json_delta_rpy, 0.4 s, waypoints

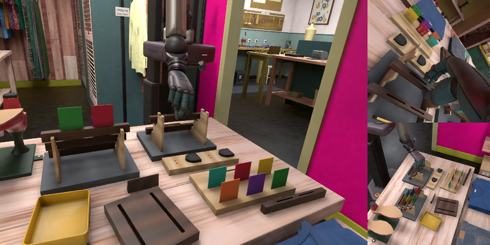R 455 -214 107, 4 -23 -97, 99 -13 7, 10, tips 14 34 124, 23 59 126, 6 59 125, -10 43 56, -22 42 51. Base. Camera 1051 -581 355, -78 51 -36, 52 85 6

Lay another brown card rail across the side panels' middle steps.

{"arm": {"position": {"x": 0.5, "y": -0.2, "z": -11.3}, "rotation": {"roll": 1.2, "pitch": -0.2, "yaw": 0.0}, "grip": 0.00, "thumb": {"thumb_x": 1.6, "thumb_y": 14.2, "thumb_z": -4.8}, "index": {"index_x": -0.7, "index_y": -7.3, "index_z": -2.2}, "middle": {"middle_x": 0.3, "middle_y": -5.0, "middle_z": -1.9}, "ring": {"ring_x": -0.1, "ring_y": 0.3, "ring_z": -0.2}, "little": {"little_x": 0.4, "little_y": 0.0, "little_z": 0.0}}, "base": {"forward": -0.1, "left": 0.0, "turn_left": 0.0}}
